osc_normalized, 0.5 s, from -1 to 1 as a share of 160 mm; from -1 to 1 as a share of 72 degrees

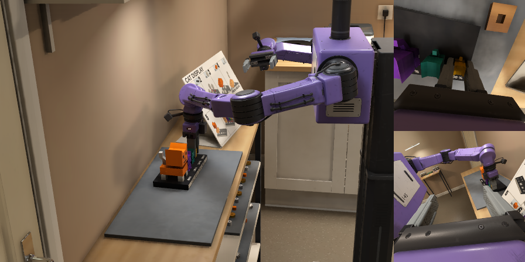R 326 -219 273, 15 99 -7, 97 -16 -19, 94. L 545 88 50, 4 -1 -100, -15 -99 0, 25. Base. Camera 260 1917 893, 13 -91 -38, -99 -13 -4

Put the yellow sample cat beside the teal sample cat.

[0.000, 0.000, 0.000, 0.000, 0.000, 0.000, -1.00, -0.078, 0.029, 0.597, -0.023, -0.149, 0.000, 0.47, 0.000, 0.000, 0.000]
